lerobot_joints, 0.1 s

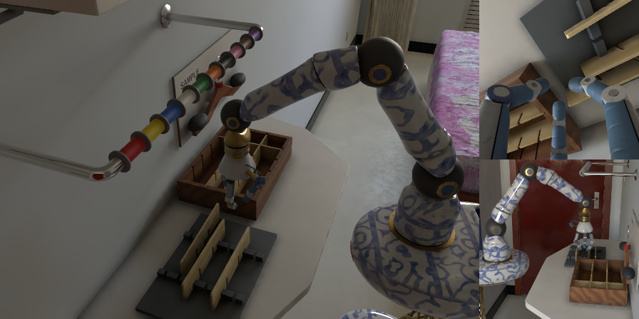R joints -10 27 -14 98 8 55 -22, 533 -9 118, 1 -1 -100, 97 25 1, 30, tips 0 -23 146, 20 11 147, -20 11 146. Torso joints 531. Base. Camera 413 858 873, 10 -81 -58, -99 -12 -1
{"j1.pos": -9.9, "j2.pos": 27.5, "j3.pos": -14.2, "j4.pos": 98.1, "j5.pos": 7.6, "j6.pos": 54.8, "j7.pos": -21.7, "grip.pos": 21, "thumb_x.pos": 0.0, "thumb_y.pos": -22.7, "thumb_z.pos": 146.3, "index_x.pos": 19.8, "index_y.pos": 11.1, "index_z.pos": 146.7, "middle_x.pos": -19.9, "middle_y.pos": 11.5, "middle_z.pos": 146.2, "t1.pos": 530.5, "forward.pos": 0.0, "left.pos": 0.0, "turn_left.pos": 0.0}

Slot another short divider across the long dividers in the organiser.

{"j1.pos": -16.6, "j2.pos": 27.8, "j3.pos": -15.2, "j4.pos": 97.7, "j5.pos": 8.2, "j6.pos": 55.0, "j7.pos": -6.9, "grip.pos": 21, "thumb_x.pos": 0.0, "thumb_y.pos": -23.5, "thumb_z.pos": 146.3, "index_x.pos": 19.2, "index_y.pos": 11.1, "index_z.pos": 146.7, "middle_x.pos": -20.1, "middle_y.pos": 11.5, "middle_z.pos": 146.1, "t1.pos": 530.5, "forward.pos": -0.2, "left.pos": 0.2, "turn_left.pos": 0.0}
